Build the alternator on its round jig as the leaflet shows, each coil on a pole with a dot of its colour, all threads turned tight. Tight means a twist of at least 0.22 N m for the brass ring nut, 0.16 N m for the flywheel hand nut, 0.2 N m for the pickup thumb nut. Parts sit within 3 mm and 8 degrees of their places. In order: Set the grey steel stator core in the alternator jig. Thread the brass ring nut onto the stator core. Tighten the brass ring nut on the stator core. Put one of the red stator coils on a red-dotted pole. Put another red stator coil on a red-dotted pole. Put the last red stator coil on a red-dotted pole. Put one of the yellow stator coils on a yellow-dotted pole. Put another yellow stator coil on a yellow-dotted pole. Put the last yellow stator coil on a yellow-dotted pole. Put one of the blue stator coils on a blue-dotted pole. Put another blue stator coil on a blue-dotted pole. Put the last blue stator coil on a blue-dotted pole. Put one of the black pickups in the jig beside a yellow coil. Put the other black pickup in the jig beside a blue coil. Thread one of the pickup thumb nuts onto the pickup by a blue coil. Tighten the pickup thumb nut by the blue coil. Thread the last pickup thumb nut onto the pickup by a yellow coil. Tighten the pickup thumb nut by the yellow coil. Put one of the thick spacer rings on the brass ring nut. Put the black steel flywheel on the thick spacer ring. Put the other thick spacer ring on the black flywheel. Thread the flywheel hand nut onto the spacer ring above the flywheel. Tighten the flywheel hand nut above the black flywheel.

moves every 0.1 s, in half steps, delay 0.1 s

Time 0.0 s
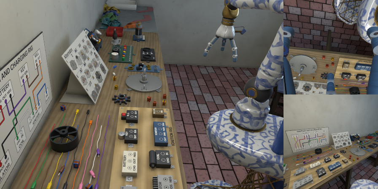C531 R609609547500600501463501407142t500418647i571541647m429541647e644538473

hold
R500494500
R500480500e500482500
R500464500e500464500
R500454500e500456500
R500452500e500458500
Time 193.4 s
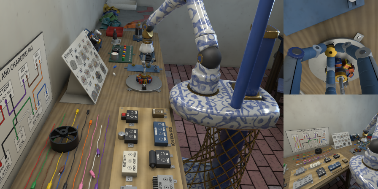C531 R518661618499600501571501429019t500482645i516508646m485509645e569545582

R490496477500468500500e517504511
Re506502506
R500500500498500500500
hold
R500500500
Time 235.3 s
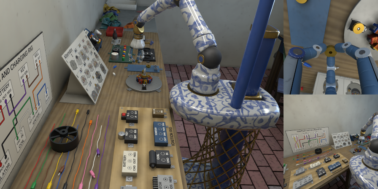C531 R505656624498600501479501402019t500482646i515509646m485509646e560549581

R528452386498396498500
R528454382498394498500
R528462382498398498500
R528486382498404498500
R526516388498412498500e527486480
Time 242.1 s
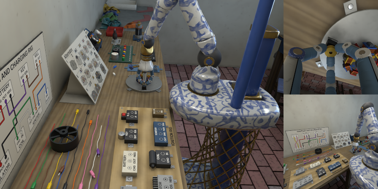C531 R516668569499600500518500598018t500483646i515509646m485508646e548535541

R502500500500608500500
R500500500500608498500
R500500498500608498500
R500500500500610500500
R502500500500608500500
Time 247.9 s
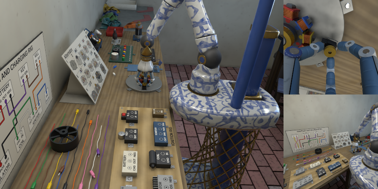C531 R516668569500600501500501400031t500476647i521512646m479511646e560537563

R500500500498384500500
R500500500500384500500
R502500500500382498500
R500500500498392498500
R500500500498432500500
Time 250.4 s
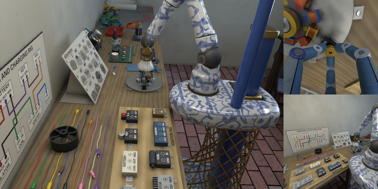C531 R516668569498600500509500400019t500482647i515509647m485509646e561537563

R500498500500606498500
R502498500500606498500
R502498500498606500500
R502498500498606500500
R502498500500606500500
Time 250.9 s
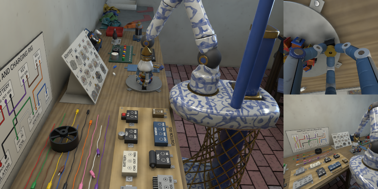C531 R516668569499600499421499439018t500483647i514509646m485509646e557535557

R502498500500608500500i484488490
R502498500500606500500
R502498500498608498500
R502498500498606498500
R502498500500606500500
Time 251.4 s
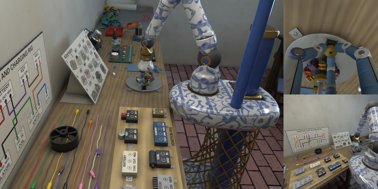C531 R516668569499600500406499533018t500483647i515509647m485509646e553535550

R502498498500608500500
R502498498498606500500
R502500500498606500500
R502500500500606498500
R500498498500606498500
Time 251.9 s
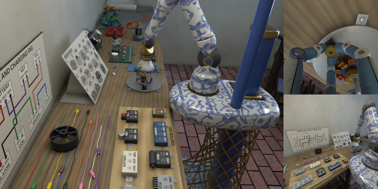C531 R516669569498600499476500597018t500483647i515509647m486509646e550535544

R500498498498606500500i482489489m514489491
R502498500498606500500
R502500500500606498500
R500500498500608498500e486506477
R500498498500606498500
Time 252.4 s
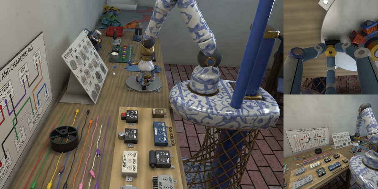C531 R516669569499600499568501573018t500482647i515508647m486509646e546536537

R502498500498606500500
R502500500498606500500
R502500500498606498500
R500498500500608498500
R500500500500606498500
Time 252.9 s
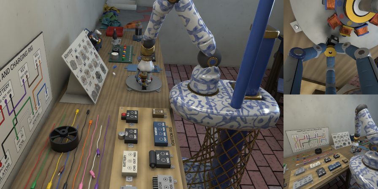C531 R516669569498600499599501483018t500482647i515508646m485508646e542538530

R502500500498598498500
R500498500498562498500
R500500500500522500500
Rt500513494i486490492m513491493
Rt500511495i488492494m510493495
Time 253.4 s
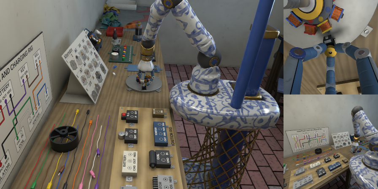C531 R516669569499600499566501425018t500482647i515508646m485508646e538541524

Rt500508496i491494495m508494496
R500498500502504498500t500503499i497498499m503498499
R500498500502500496500t500499500i501500500m500500499
R500500500502458498500t500499500m499500500
R502500500500410500500t500499499i501501499m499501499
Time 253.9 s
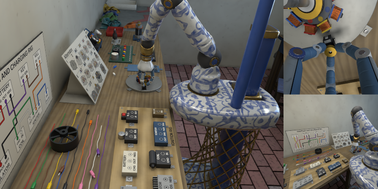C531 R516669569500600501569500428022t500480647i516509647m484509646e538542523

R502500500500388500500t500498500i502501500m498501500
R500500500500384500500t500496500i504502500m497503500
R498498498500382500500
R500498500500382500500
R500498500500382500500
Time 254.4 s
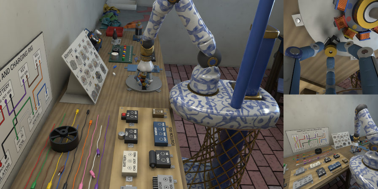C531 R516669569500600501597500523030t500476647i520511647m480511646e542538531

R500498500500384500500
R500500500500382500500
R500500500498382500500
R500500500498384498500
R500498500500384498500
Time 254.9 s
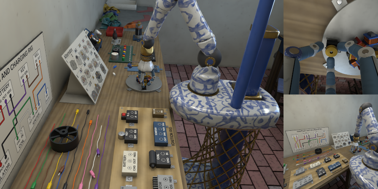C531 R516669569500600500525500597031t500476647i520512647m480512646e547536539

R500498500500382500500
R500500502498384500500
R500500502498382500500
R500500500500382500500
R500500498500384500500
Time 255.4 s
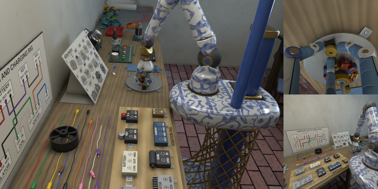C531 R516668569500600500426500567031t500476647i520512647m480512646e551535546

R500500500500384498500
R500500500500384498500
R500500500500384498500e518502533
R502500500498384498500
R500498502498384500500
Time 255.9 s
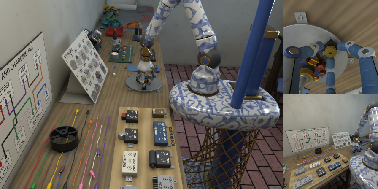C531 R516668569500600501406501465031t500476647i520512647m480512646e555535553

R500498500498382500500
R500500498500384498500
R500500500500384498500
R500500500500384500500
R500500500498382500500
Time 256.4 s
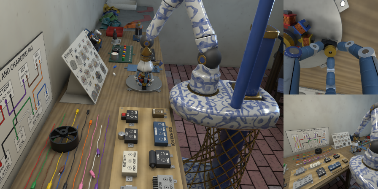C531 R516668569500600501487501401031t500476647i520512647m480512646e559536561

R500500500498382498500
R500500500500382498500
R500500500500382500500
R502500498498384498500
R500500500498392498500
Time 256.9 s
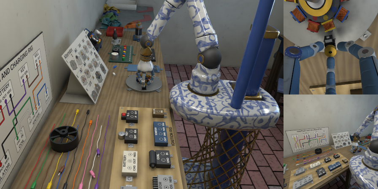C531 R516668569500600501582501442031t500476647i520512647m480512646e563539570

R500500500498430500500
R500500500
hold
hold
Rt500506499i496497500m504498500
R500500500498504502500m508495500
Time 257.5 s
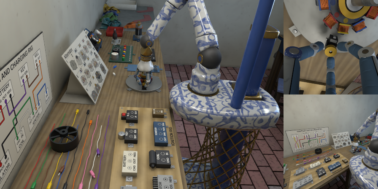C531 R516668569500600500598500480031t500476647i520512647m480512646e566541575

R500500500498508502500t500506500i495497500m504498501
R502500500500510500500t500505500i495498500m504498500
R500500500500512500500t500502499i496498498m503498498
R500500500500518500500t500507496i491495495m510494495
R500500502500528500500t500512494i485492491m515491491
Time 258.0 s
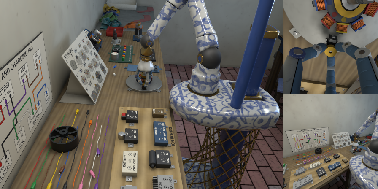C531 R516668569499600499596501473021t500481647i517509647m485509647e566541574

R500500500500540500500t500510495i488494493m512493493
R500498500500560500500t500509496i488494494
R500498502500578500500m511493494
R502498500500592500500t500510496i487494494m512492494
R502498500500602500500t500511495i486493493m514491492
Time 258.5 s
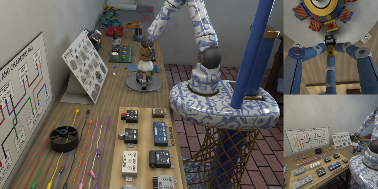C531 R516668569499600499574500433019t500482646i516508646m486509646e564539570

R502498500500606500500t500513494i484492492m516490491
R502498500500606500500i484492491m517490490
R502498502500608500500
R502498502500608498500
R502498500500606498500
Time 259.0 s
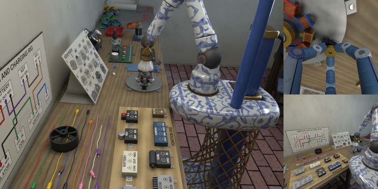C531 R516669569498600500487499401019t500482646i515509646m485508646e560536562

R502498500500608500500
R502498500500606500500
R502498500498606500500
R502498500498608500500
R502498500500606500500
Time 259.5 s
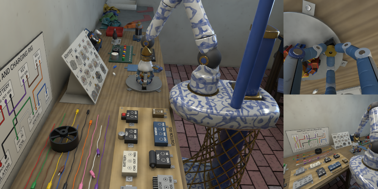C531 R516669569499600500410499457018t500483646i515509646m485508646e556535555

R502498500500606498500
R502498498498606498500
R502498500498608500500
R502498500500608500500
R502498498500606500500
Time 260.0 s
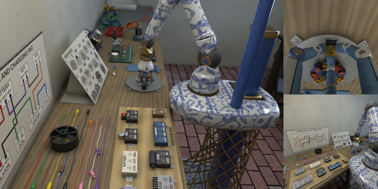C531 R516669569499600499414499552019t500483646i515509646m486509646e552535549

R502498498498606500500
R502498500498606500500
R500498500500608498500
R500498498500606498500
R500498500500606500500
